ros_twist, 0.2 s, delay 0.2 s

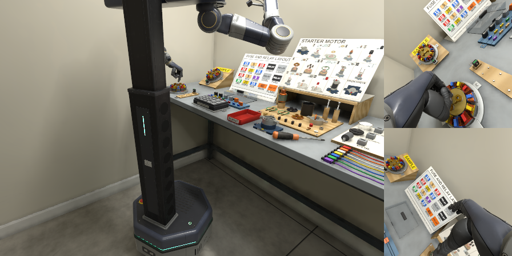R 462 -373 1237, 0 0 -100, 100 0 0, 96, tips 15 -12 123, 21 106 124, 4 106 125, -13 107 122, -28 104 102. L 478 237 948, 0 0 -100, -80 60 0, 0, tips 25 -48 83, 17 -52 125, 6 -44 79, -10 -40 70, -24 -38 65. Base. Camera -860 -659 1267, 79 46 -40, 50 -87 -1

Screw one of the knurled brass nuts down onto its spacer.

right_twist: {linear: {x: 0.000, y: 0.000, z: 0.000}, angular: {x: 0.00, y: 0.00, z: 0.00}}
right_gripper: {position: 0.096}
right_thumb: {thumb_x: 0.000, thumb_y: 0.000, thumb_z: 0.000}
right_index: {index_x: 0.000, index_y: 0.000, index_z: 0.000}
right_middle: {middle_x: 0.000, middle_y: 0.000, middle_z: 0.000}
right_ring: {ring_x: 0.000, ring_y: 0.000, ring_z: 0.000}
right_little: {little_x: 0.000, little_y: 0.000, little_z: 0.000}
left_twist: {linear: {x: 0.010, y: 0.006, z: -0.002}, angular: {x: -0.14, y: -0.16, z: -0.09}}
left_gripper: {position: 0.000}
left_thumb: {thumb_x: -0.006, thumb_y: 0.006, thumb_z: -0.003}
left_index: {index_x: 0.000, index_y: 0.005, index_z: 0.000}
left_middle: {middle_x: 0.000, middle_y: 0.000, middle_z: 0.000}
left_ring: {ring_x: 0.000, ring_y: 0.000, ring_z: 0.000}
left_little: {little_x: 0.000, little_y: 0.000, little_z: -0.009}
cmd_vel: {linear: {x: 0.000, y: 0.000}, angular: {z: 0.00}}
